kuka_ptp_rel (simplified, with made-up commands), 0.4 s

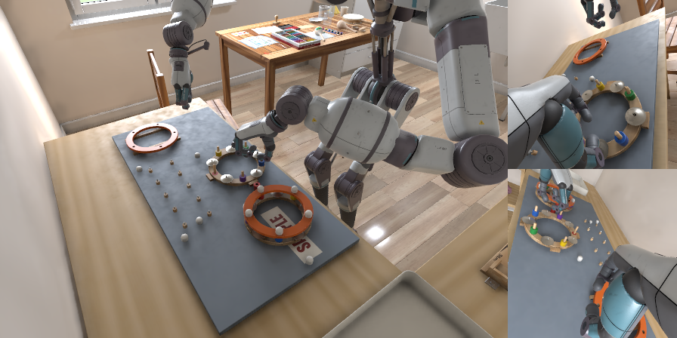R joints 115 72 -119 111 98 -30 -26, 615 -309 882, 2 1 -100, 57 82 2, 13, tips 24 34 133, 26 82 135, 9 54 93. L joints 50 42 -48 121 46 -65 7, 567 53 837, 1 -2 -100, -63 78 -3, 13, tips 24 -34 133, 26 -82 136, 9 -54 93. Torso joints 488. Base. Camera 989 676 1428, -43 -63 -64, -82 57 -1

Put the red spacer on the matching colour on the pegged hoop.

R: PTP_REL {A1 0.03, A2 0.02, A3 -0.01, A4 0.06, A5 -0.09, A6 -0.01, A7 0.09}
R: GRIP(13.8)
L: PTP_REL {A1 -4.05, A2 -0.45, A3 3.64, A4 2.32, A5 -11.53, A6 -4.62, A7 15.19}
